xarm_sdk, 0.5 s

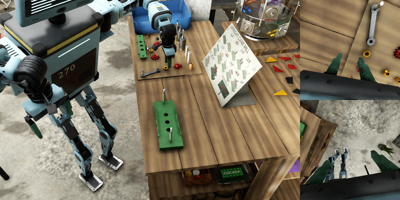R 407 -303 390, 0 0 -100, 0 -100 0, 110. L 303 470 113, 1 0 -100, -78 62 -1, 44. Base. Camera 999 -503 1012, -47 53 -71, 78 63 -4
right.set_servo_cartesian([407.4, -302.9, 389.5, -179.9, 0.0, 0.0])
right.set_gripper_position(850)
left.set_servo_cartesian([302.6, 470.1, 112.7, -179.3, 0.3, -128.5])
left.set_gripper_position(343)
base.move(0.0, 0.0, 0.0)

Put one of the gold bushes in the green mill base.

right.set_servo_cartesian([407.5, -303.0, 389.5, -180.0, 0.0, 0.0])
left.set_servo_cartesian([251.4, 522.6, 73.8, -179.7, 0.5, -120.6])
